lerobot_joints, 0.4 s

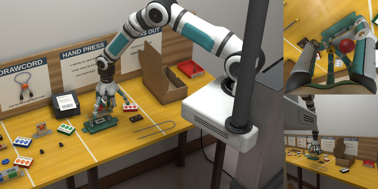R joints -14 65 79 0 36 24, 652 144 96, 0 0 -100, 98 -19 0, 22, tips 0 -18 146, 89 -29 145, 12 16 146, -11 16 146, -89 -29 145. Torso joints 868. Base. Camera -624 1204 1370, 57 -57 -59, -71 -71 0
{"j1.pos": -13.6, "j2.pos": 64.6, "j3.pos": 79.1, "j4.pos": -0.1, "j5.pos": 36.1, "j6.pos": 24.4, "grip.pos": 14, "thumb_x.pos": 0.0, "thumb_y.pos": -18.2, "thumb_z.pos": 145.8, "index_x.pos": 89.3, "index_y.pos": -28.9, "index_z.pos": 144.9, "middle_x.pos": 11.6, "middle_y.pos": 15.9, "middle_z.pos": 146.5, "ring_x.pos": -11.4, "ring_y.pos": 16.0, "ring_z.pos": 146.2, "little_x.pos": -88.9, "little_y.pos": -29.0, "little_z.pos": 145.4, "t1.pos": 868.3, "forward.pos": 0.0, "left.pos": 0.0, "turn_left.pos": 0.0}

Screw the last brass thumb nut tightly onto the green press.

{"j1.pos": -13.6, "j2.pos": 64.8, "j3.pos": 79.0, "j4.pos": -0.1, "j5.pos": 36.0, "j6.pos": 25.2, "grip.pos": 5, "thumb_x.pos": 0.0, "thumb_y.pos": -15.8, "thumb_z.pos": 144.3, "index_x.pos": 89.3, "index_y.pos": -29.0, "index_z.pos": 144.8, "middle_x.pos": 9.6, "middle_y.pos": 13.8, "middle_z.pos": 144.9, "ring_x.pos": -9.8, "ring_y.pos": 13.4, "ring_z.pos": 144.6, "little_x.pos": -88.8, "little_y.pos": -29.0, "little_z.pos": 145.5, "t1.pos": 868.3, "forward.pos": 0.0, "left.pos": 0.0, "turn_left.pos": 0.0}
